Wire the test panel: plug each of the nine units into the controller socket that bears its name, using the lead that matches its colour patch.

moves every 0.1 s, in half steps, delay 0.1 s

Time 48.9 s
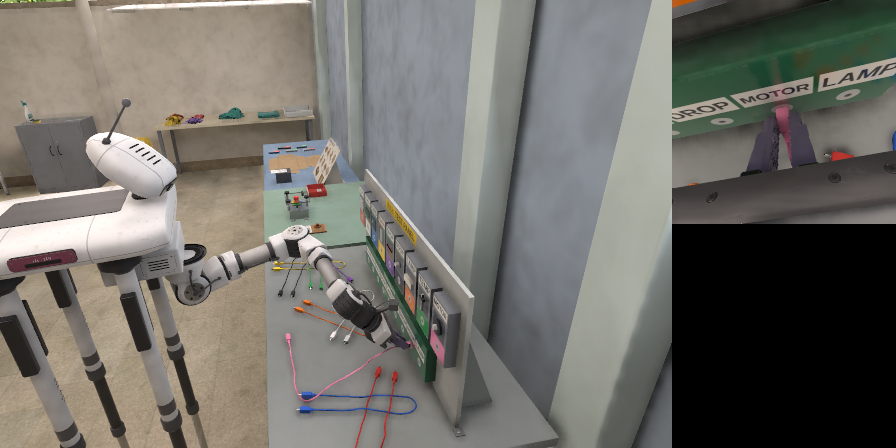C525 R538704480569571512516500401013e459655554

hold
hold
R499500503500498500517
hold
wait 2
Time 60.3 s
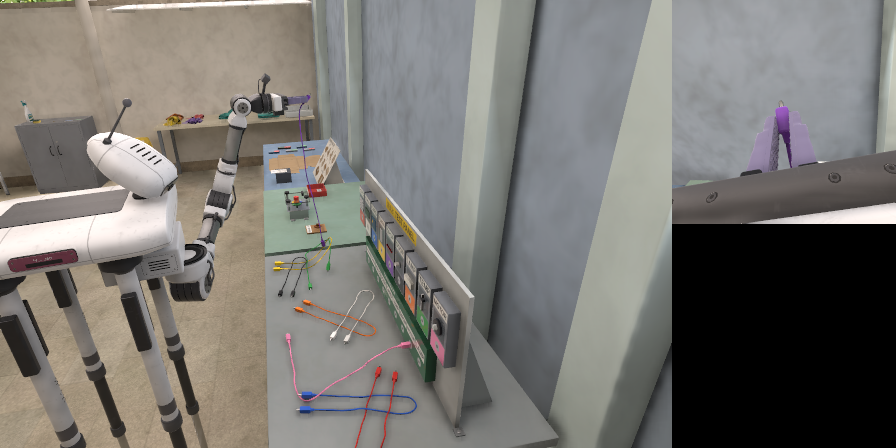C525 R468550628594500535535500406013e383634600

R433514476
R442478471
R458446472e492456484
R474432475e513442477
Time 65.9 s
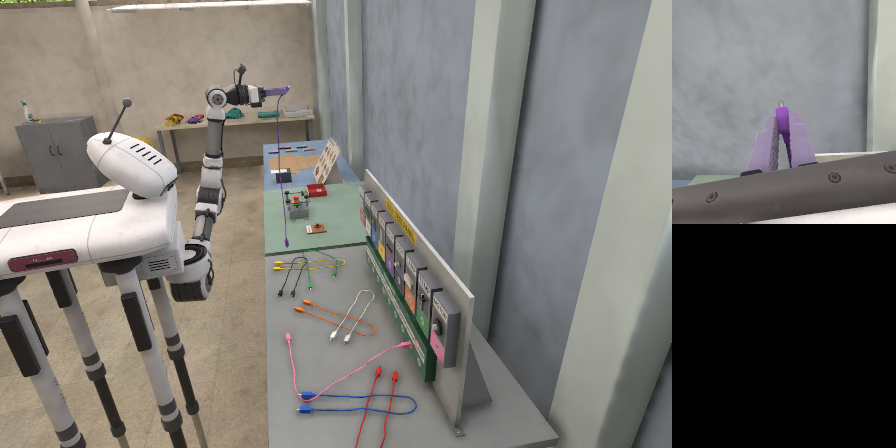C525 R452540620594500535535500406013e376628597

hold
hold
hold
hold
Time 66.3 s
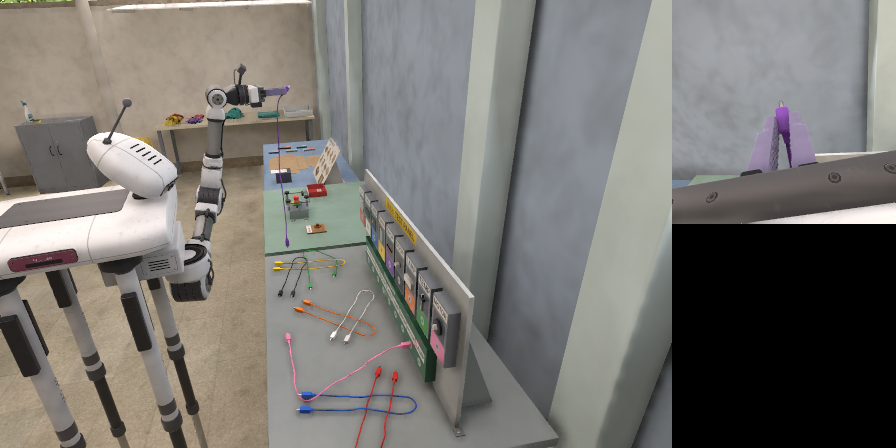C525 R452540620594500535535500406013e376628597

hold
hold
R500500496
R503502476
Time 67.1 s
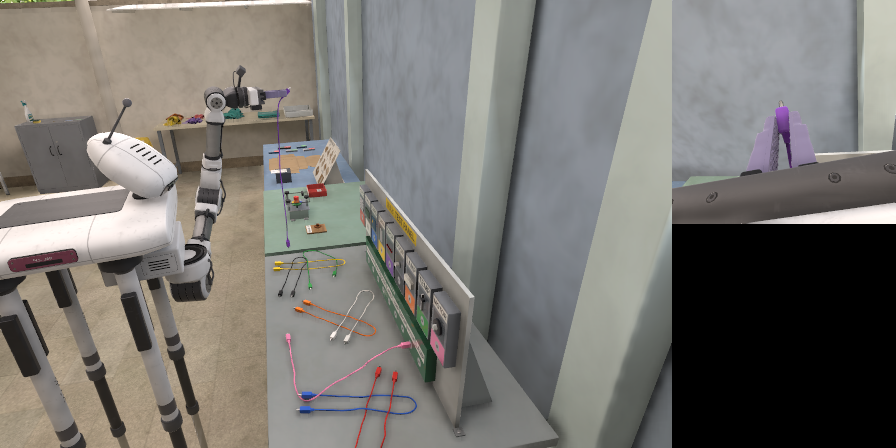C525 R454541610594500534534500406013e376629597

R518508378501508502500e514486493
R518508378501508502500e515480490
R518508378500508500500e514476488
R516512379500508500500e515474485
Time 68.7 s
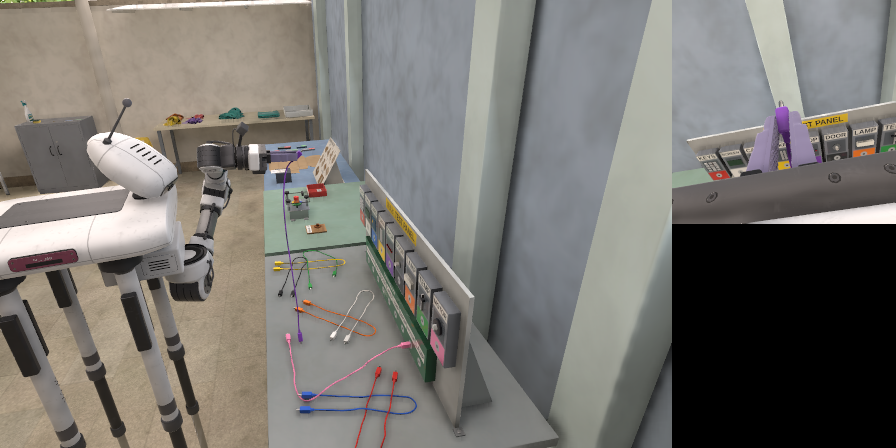C525 R468577526598509519519500402013e386617590

R520584426494502528500e574478468
R523586427494500532500e585480460
R525584431495500534500e596488455
R527584432495500534500e604498453
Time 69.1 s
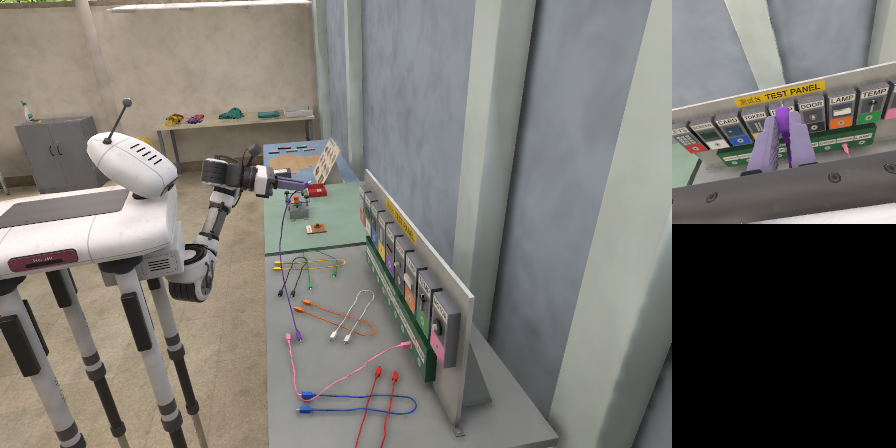C525 R472594511594529518518500402013e399612584

R531584434494500532500e598504451
R536584434493500531500e585504451
R539582437493500531500e571506454
R545582443494500528500e559506458
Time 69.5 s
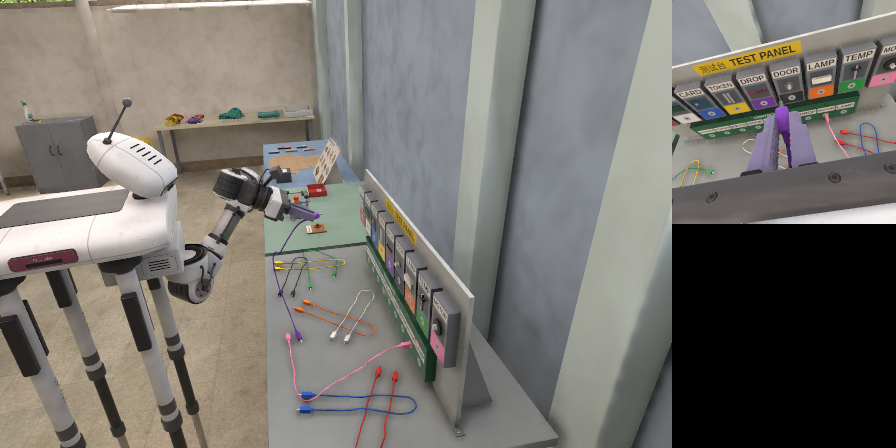C525 R479611498585550516519500402013e419612574

R550582449495502525500e557514461
R551586460496502522500e572540469
R551592469497502520500e568552476
R548598479497500515500e553550488
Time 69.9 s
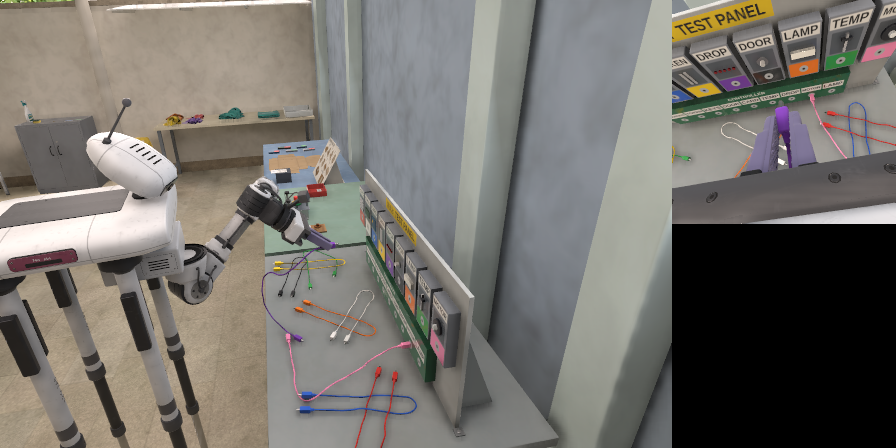C525 R488626489576564514518500402013e432616566

R544600489498500510500e533542499
R539604498498500505500e525546509
R537608506500500504500e520550517
R535610511499500503500
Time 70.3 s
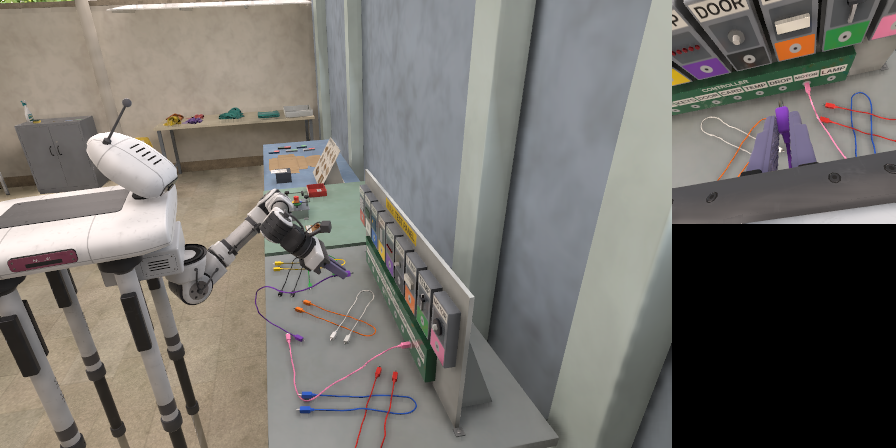C525 R498650486570570513519500402013e441625566

R532610515
R532610517
R532610517
R532608517
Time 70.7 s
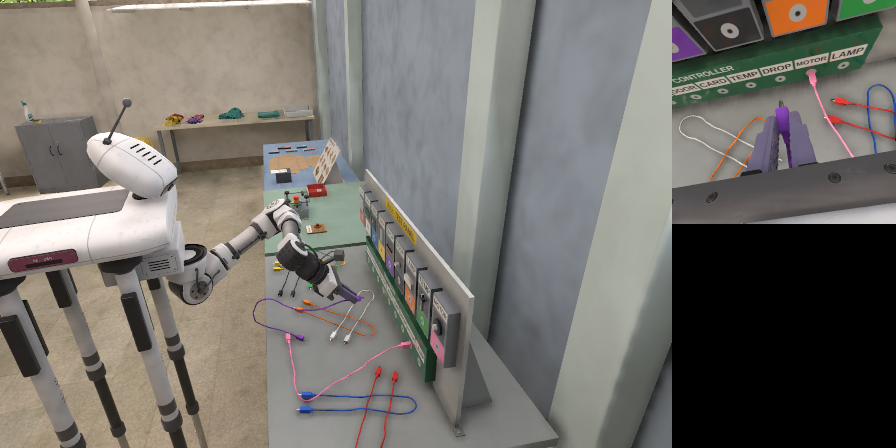C525 R505672490569571513519500402013e443636569

R533606516
R541596517
R549586517
R558570515
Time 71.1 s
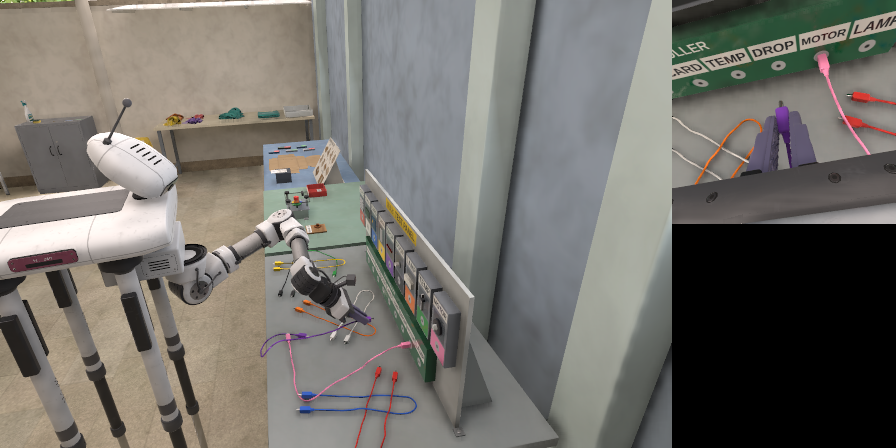C525 R512693493569571513519500402013e446646572

R562556515
R558538512
R548524511
R530510505
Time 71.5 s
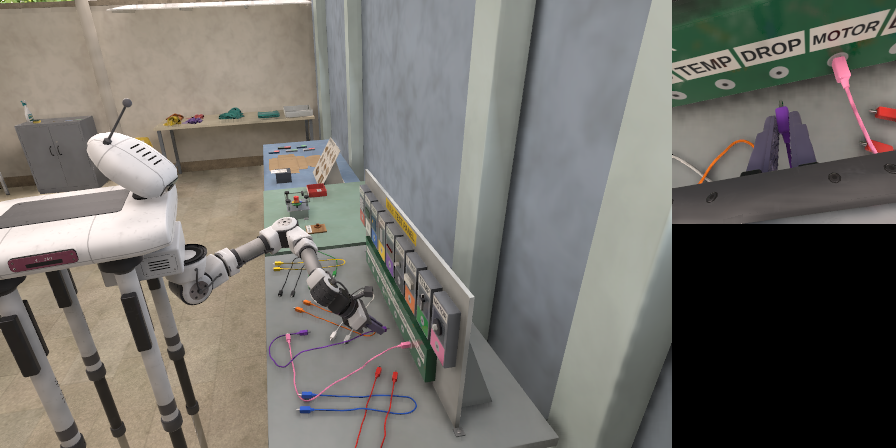C525 R523703496569571513518500402013e448654572

hold
hold
hold
hold
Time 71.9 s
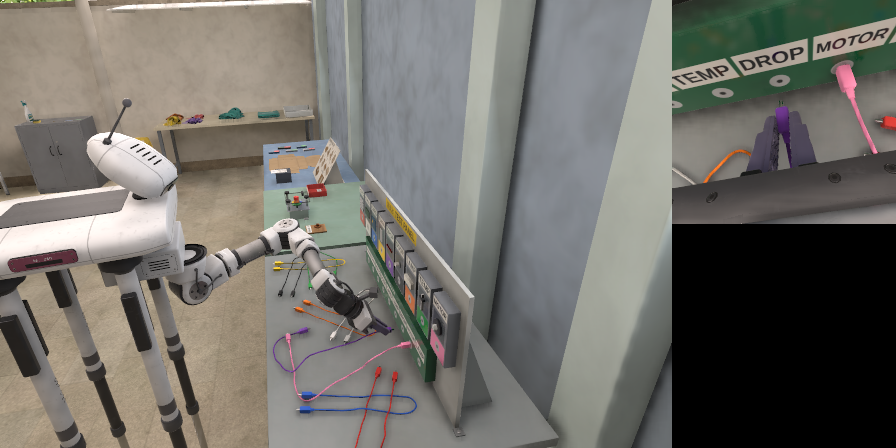C525 R527704496570571513518500402013e449655571

hold
hold
hold
hold
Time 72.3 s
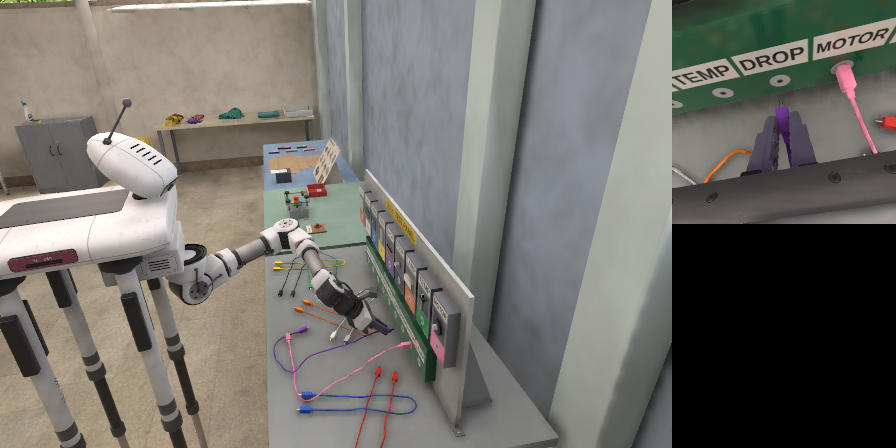C525 R527704496569571513518500402013e449655571

hold
hold
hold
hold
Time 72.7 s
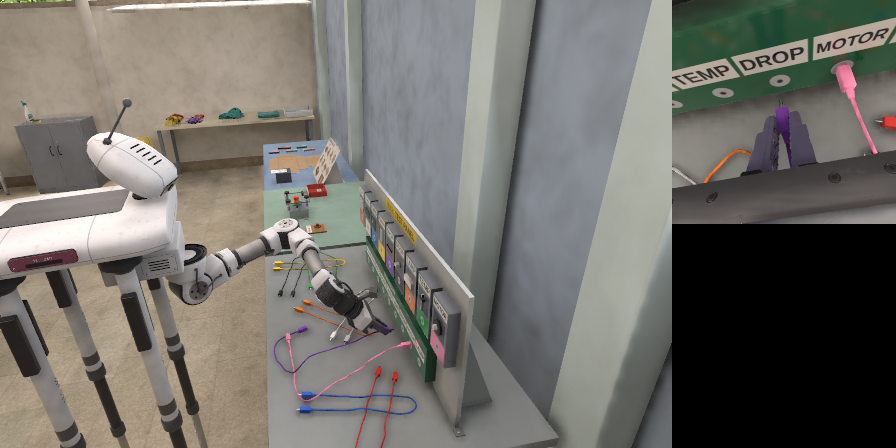C525 R527704496569571513518500402013e449655571

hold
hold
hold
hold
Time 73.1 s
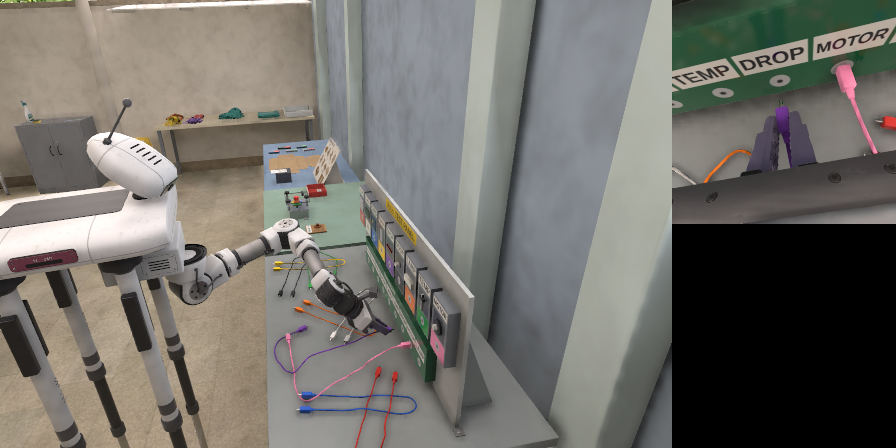C525 R527704496569571513518500402013e449655571

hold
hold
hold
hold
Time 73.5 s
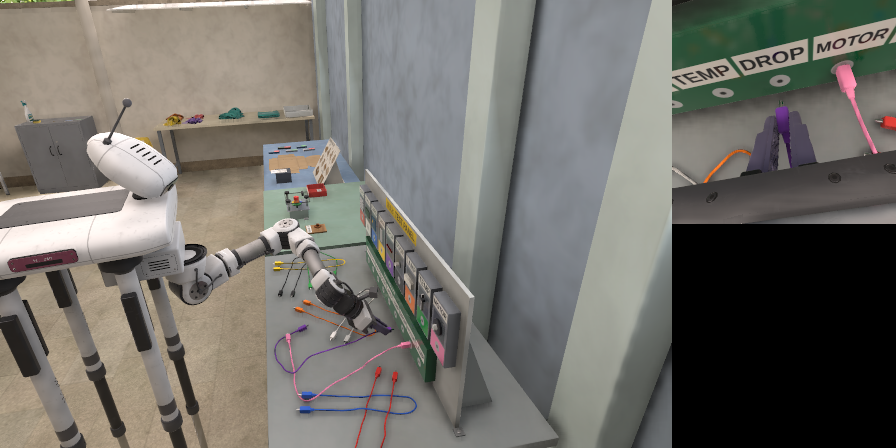C525 R527704496569571513518500402013e449655571

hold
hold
R513502502500502500500
R527502504
R531502504
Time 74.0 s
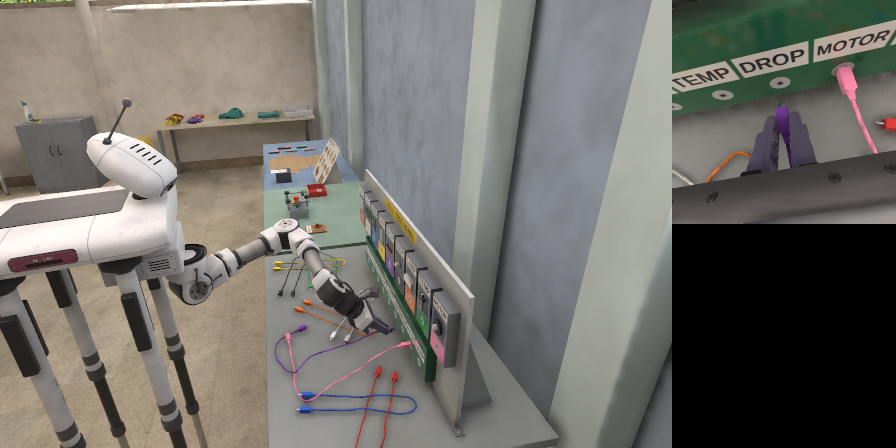C525 R528704497570571513518500402013e449655571

R527500504501502497500
R525500505
R525500505
R528500506
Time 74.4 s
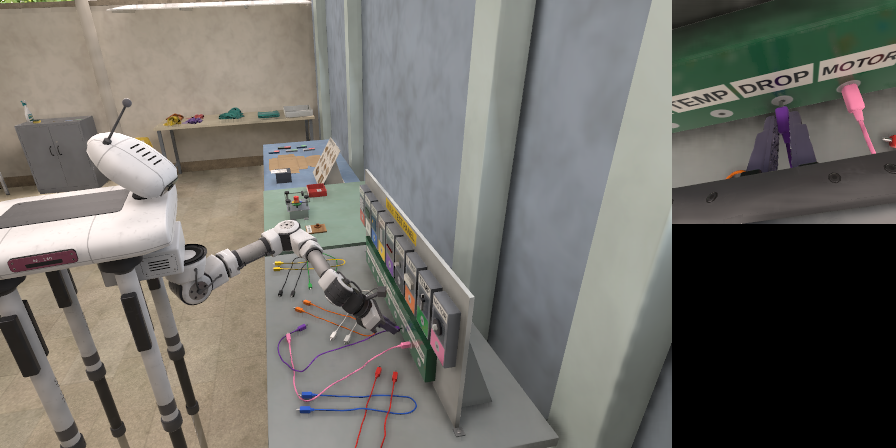C525 R534705497570570512516500401013e450656570

R529500508500498500500
R523502509
R520502508
hold
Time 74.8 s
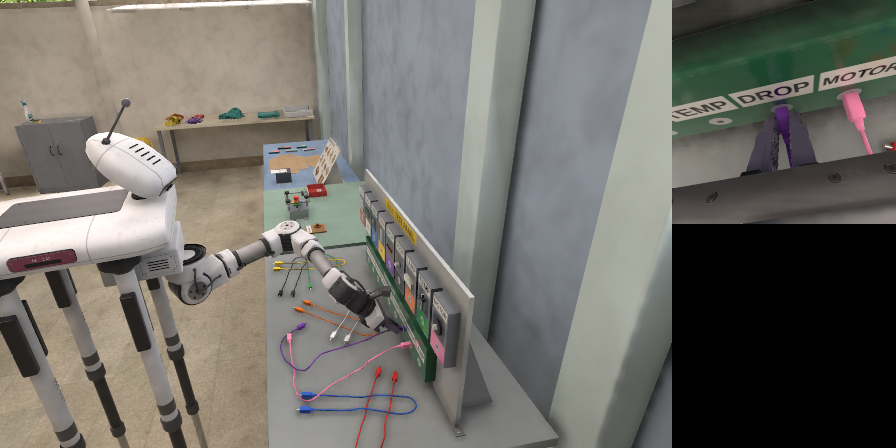C525 R536705497569571512517500401013e450657569

hold
hold
hold
hold
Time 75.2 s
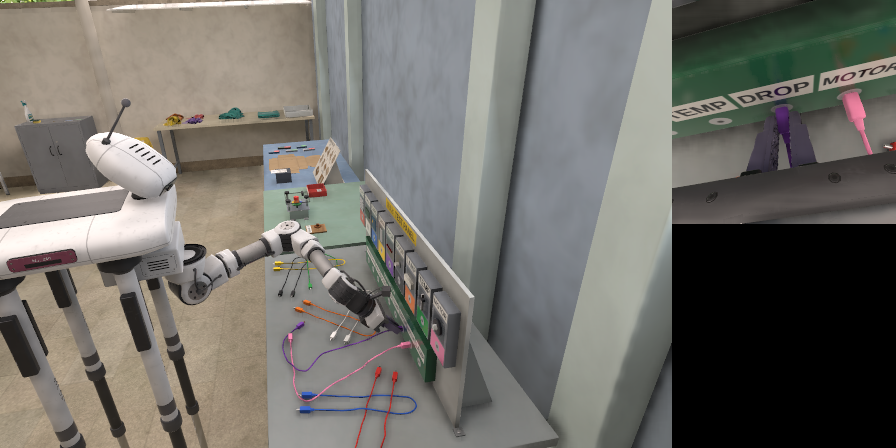C525 R536705497569571512517500401013e450657569

hold
hold
hold
hold
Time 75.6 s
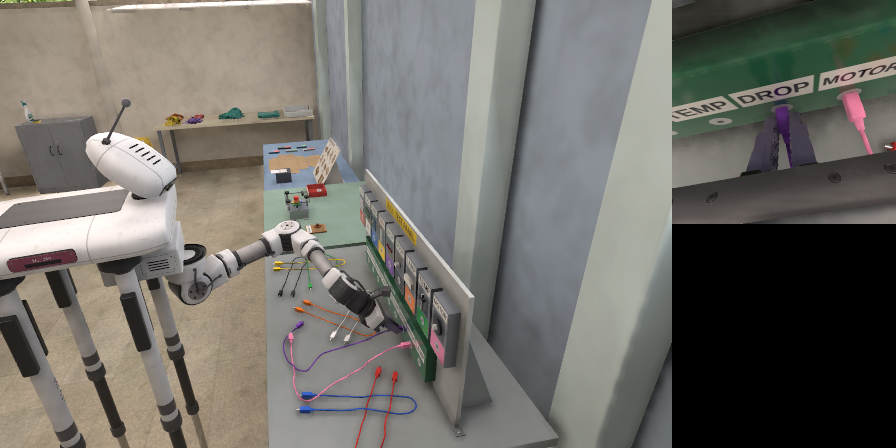C525 R536705497569571512517500401013e450657569

hold
hold
hold
hold
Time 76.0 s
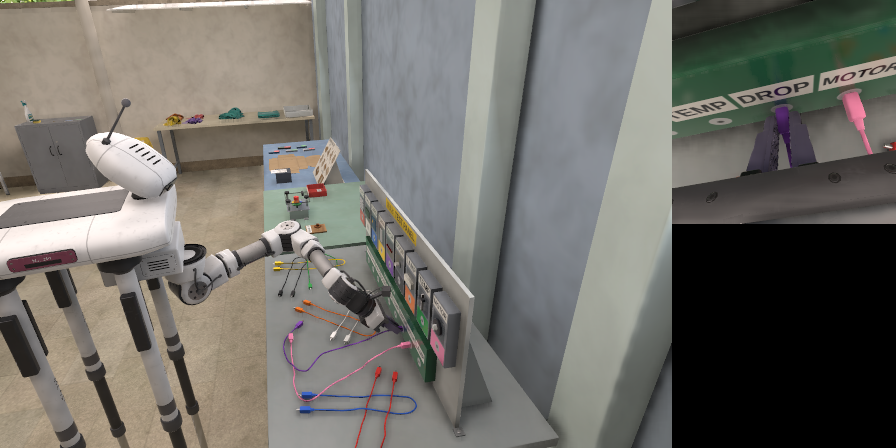C525 R536705497569571512517500401013e450657569

hold
R509502504
R499500503
R498500501
R498500501
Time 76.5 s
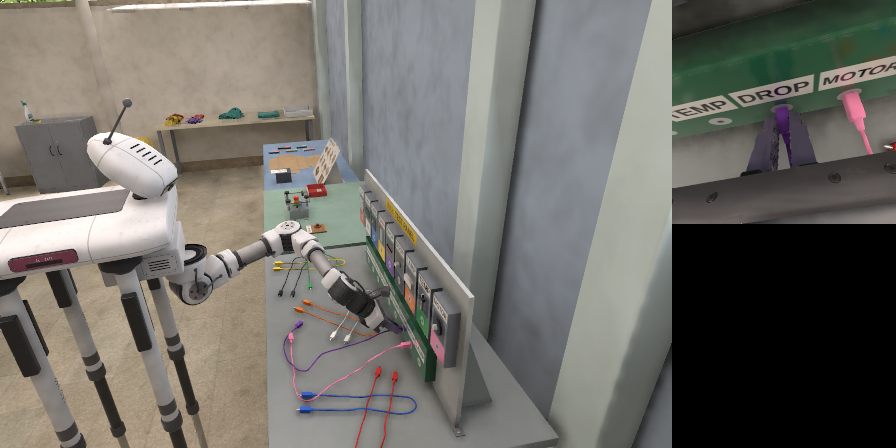C525 R536705497570570512517500401013e450657569

hold
hold
R498500501500500500517
hold
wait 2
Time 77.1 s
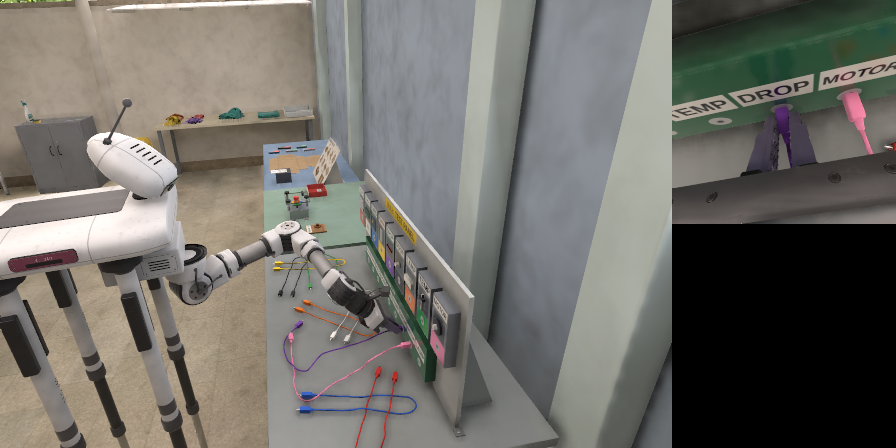C525 R536705497570570512517500401015e450657569

hold
hold
R490490498500502500500
R473474496501510502500
R454462502500520509505
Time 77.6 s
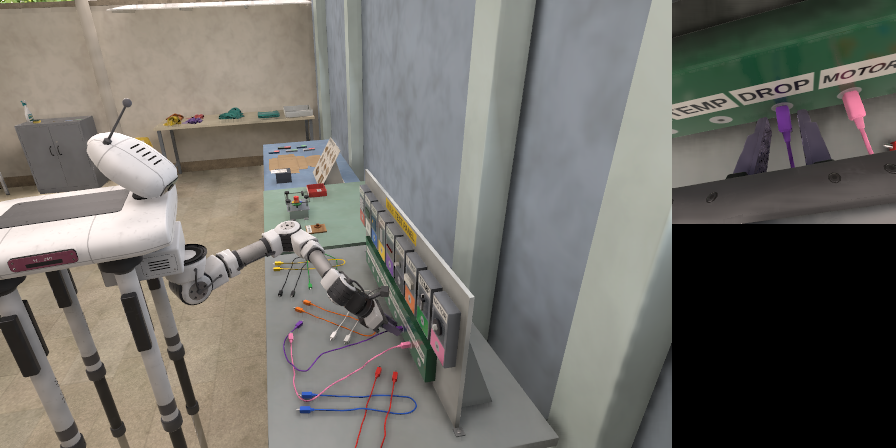C525 R535704497570570512516500401030e450656570

R436458515500534525500
R432470529499542537510
R438484537502548542500
R449496540506554537500
